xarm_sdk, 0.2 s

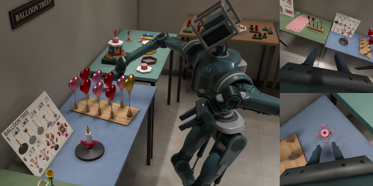R 445 -670 104, 29 -41 -86, -82 -57 0, 36. L 402 423 483, 72 -32 -62, -41 -91 0, 55. Base. Camera 854 1354 1217, -25 -82 -51, -96 28 1
right.set_servo_cartesian([445.1, -670.3, 104.2, -179.8, -30.3, -55.5])
right.set_gripper_position(277)
left.set_servo_cartesian([402.0, 423.3, 483.3, -180.0, -51.5, -24.0])
left.set_gripper_position(429)
base.move(0.0, 0.0, 0.0)

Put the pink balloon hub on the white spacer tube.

right.set_servo_cartesian([450.3, -672.2, 90.6, -179.7, -30.1, -56.3])
left.set_servo_cartesian([402.0, 423.4, 483.2, -180.0, -51.5, -24.0])
base.move(0.1, -0.3, 0.0)
